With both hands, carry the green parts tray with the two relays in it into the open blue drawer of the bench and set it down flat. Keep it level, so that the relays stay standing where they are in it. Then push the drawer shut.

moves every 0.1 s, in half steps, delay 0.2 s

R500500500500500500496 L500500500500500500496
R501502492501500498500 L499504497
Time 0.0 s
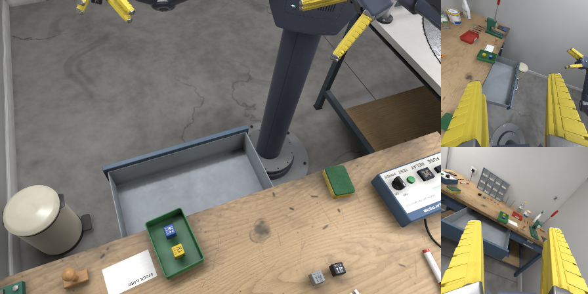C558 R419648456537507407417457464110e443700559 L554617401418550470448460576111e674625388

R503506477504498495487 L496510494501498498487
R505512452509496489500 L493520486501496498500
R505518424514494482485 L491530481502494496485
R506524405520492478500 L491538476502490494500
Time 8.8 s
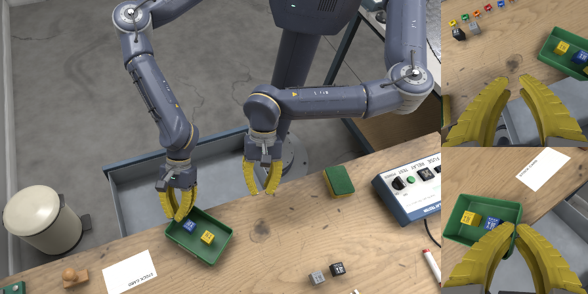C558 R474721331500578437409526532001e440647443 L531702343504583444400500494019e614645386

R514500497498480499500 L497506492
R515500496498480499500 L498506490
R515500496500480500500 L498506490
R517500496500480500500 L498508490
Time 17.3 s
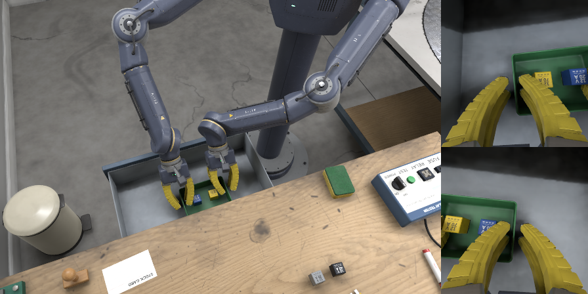C558 R472760357520582446406500465018e435659453 L510760371520582447406500465019e578681414

R499486502 L500486500
R499468502 L500470500
R497442503 L500444500e512466472
R491424507 L501426507e515454465
R469422526 L507414525500502500500e524450460
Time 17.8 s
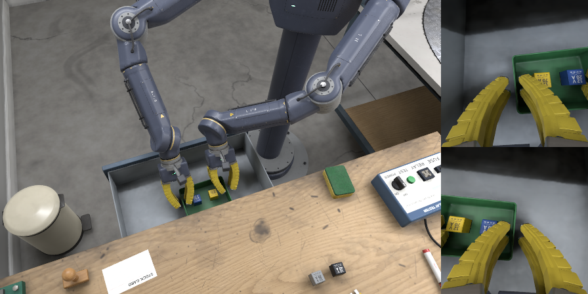C558 R472756358520582446406500465018e433656454 L510756371520582447406500465019e580677411

R450430546500500500482 L513414545502504501500e530452461
R437438560498500499500 L517414555503510499500e532448461
R436440562 L520416559501516498540
R435448565498500499500 L525420563501520498540
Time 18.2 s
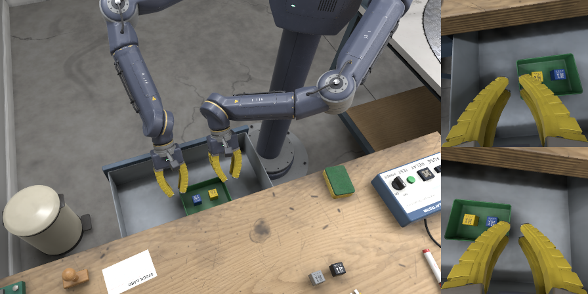C558 R465740364520582446406500466018e424645466 L512739378517583446405499468019e586667402

R434456572498500499500 L528422567501522498540
R435470581498500499500 L532426566501524498540
R438480584496498498500e472484599 L536428568501526498540
R443496587 L540432569503524497540
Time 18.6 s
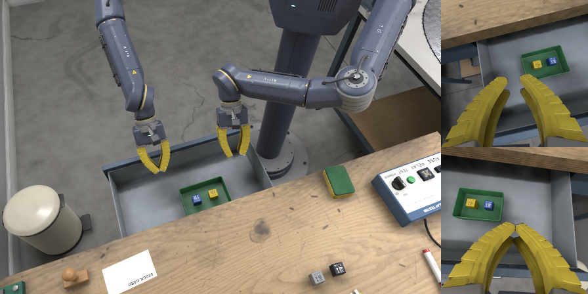C558 R449729381520580444406499466000e416640486 L518720393507582444401499485041e592654395

R446514585499500497500 L542434568503522497540
R456546572499500497500 L543438567501516498540
R466572553 L541446561501512498540e502432496
R482590527 L531460544501506498540e497450501
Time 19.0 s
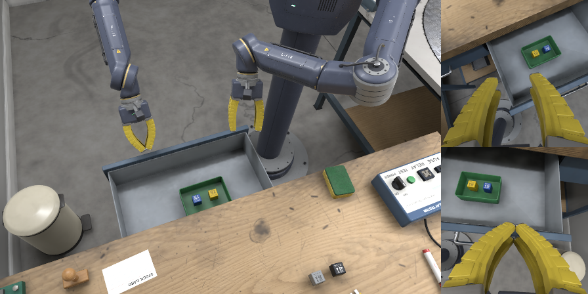C558 R439730396521579443406500465000e412640504 L525707405499583444400499500060e596639392

R492592509 L520474528501502498534
R500572500 L510488513
R501546498
R501520498
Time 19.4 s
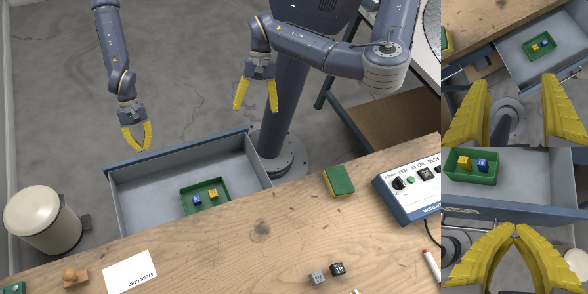C558 R436748401522579443406500465000e413646500 L531700414497583444400499505109e596631392

L500502500
hold
hold
R501500492
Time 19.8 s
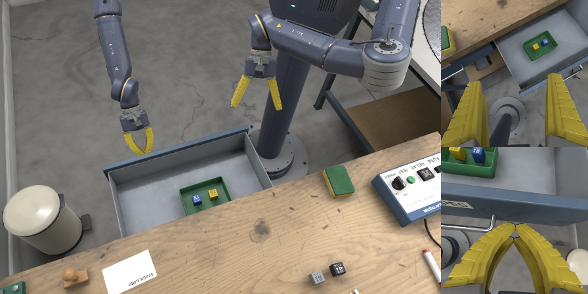C558 R436752401522579442406500465000e414647498 L531700414497583444400500504110e596631392

R505500485
R507500479
R508500475
R511500470
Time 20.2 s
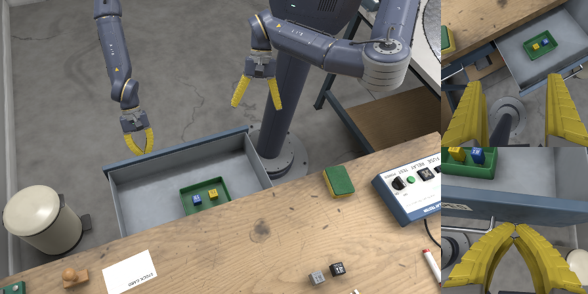C558 R437752399522579443406500465000e414648496 L531700414497583444400500504110e596631392

R514500462e509498460
R523500436496500498500
R531500413494500498500
R537500398492500499500 L501500498
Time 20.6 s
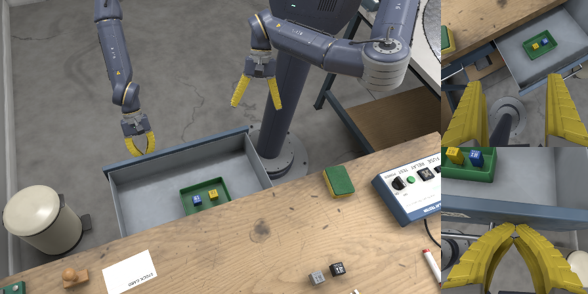C558 R439753393522579442406500465000e416648490 L531700414497583444400500504110e596631392

R540500391490500498500
R543500386489500495500
R543500386489500495500
R542498387488500497500
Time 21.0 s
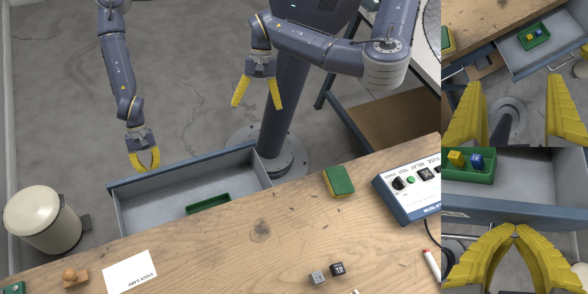C558 R445753376523575438406500465000e421654475 L531699414497583444400500504110e596631392

R542498387488500497500
R543498386489500495500
R543498386491500496500
R540498393
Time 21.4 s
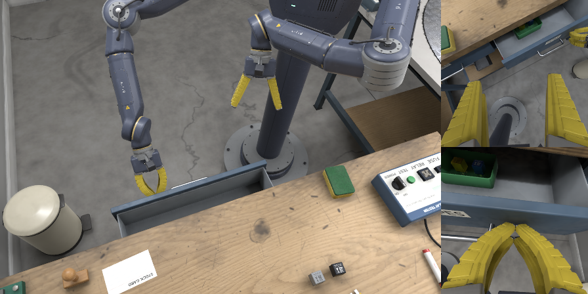C558 R453753355525570433406500465000e430664463 L531699414497583444400500504110e596631392

R536498400496500500500
R531498418
R525498432
R520498450
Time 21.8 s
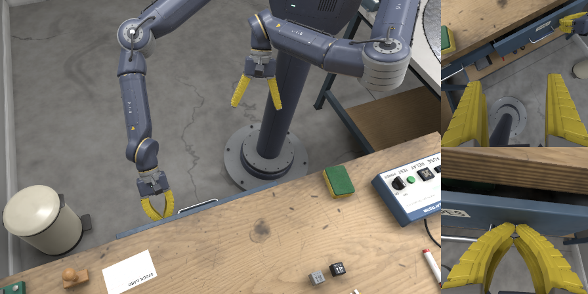C558 R461753334526567431406500465000e441672450 L531700414497583444400500504110e596631392

R515498461
R511498470
R508498475
R506498481
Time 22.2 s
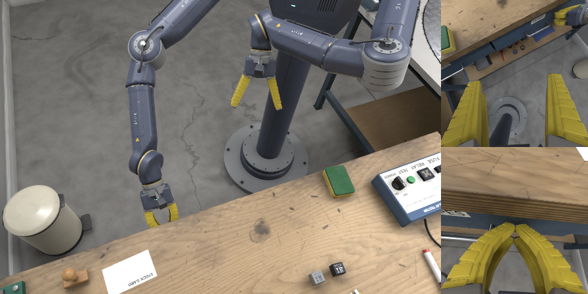C558 R464753328526567431406500465000e447675445 L531699414497583444400500504110e596631392

hold
hold
R498498504
R491494520500500500540
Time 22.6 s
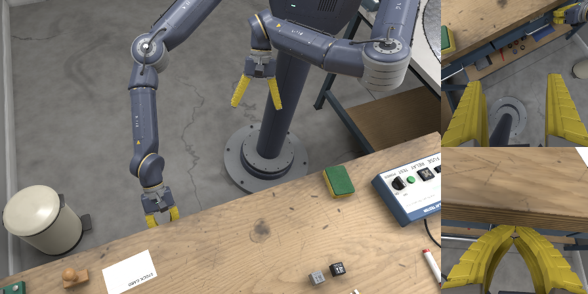C558 R464753326526567430406500465000e448675444 L531699414497583444400500504110e596631392

R480490552502500501540
R470482579506500502540
R467464591512500503540 L500500500
R470448589517498505540e438386538
